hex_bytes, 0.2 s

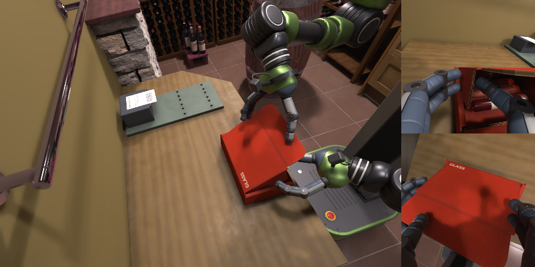R 123 420 342, -17 91 -37, -64 18 74, 120, tips 0 -70 145, 12 67 147, -12 67 147. L 144 485 220, -96 28 -1, -3 -7 100, 21, tips 0 20 145, 12 -19 146, -12 -19 147. Base. Camera 1410, -10 78 61, 99 12 0

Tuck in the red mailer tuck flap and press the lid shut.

8008008008008008000B68008008008008008008008008007ED80D7CB8057F280EC938008467FF8007BB7FF8007B480A800800800
